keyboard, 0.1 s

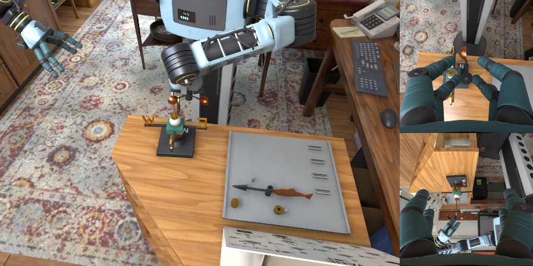R -419 516 763, 64 76 -9, 13 0 99, 112, tips 19 -66 131, 19 66 131, -19 66 131, -19 -66 131. L -28 515 637, 4 77 64, 100 0 -7, 33, tips 19 25 131, 19 -24 131, -19 -16 133, -19 17 133. Base. Camera 1584, 1 75 66, 100 -1 0

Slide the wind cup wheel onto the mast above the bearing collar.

L> a12 r4 w2 q4
